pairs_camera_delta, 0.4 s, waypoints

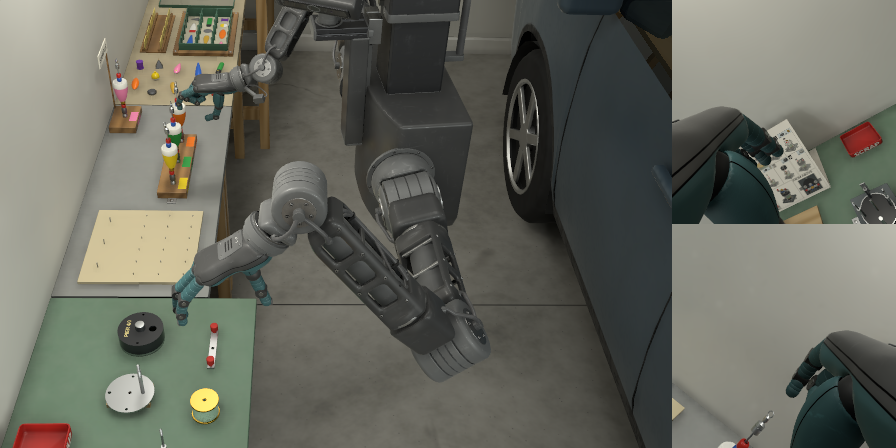R -362 -284 2051, -52 63 58, -85 -31 -43, 39, tips 16 10 117, 15 85 120, 6 44 75, -10 40 66. L -158 112 1148, -4 76 65, 99 -7 14, 96, tips 15 12 123, 21 -106 124, 4 -106 125, -13 -107 122. Base. Camera 1389, 4 -76 -65

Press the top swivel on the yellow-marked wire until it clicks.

R: position x=-1 y=+5 z=+19 rotation rx=+14.1 ry=-10.1 rz=-2.8 grip=-24 thumb thumb_x=+1 thumb_y=+16 thumb_z=-10 index index_x=+2 index_y=-17 index_z=-12 middle middle_x=+0 middle_y=+0 middle_z=+0 ring ring_x=+0 ring_y=+0 ring_z=+0 | L: position x=+0 y=+0 z=+0 | base forward=+0 left=+0 turn_left=+0.0
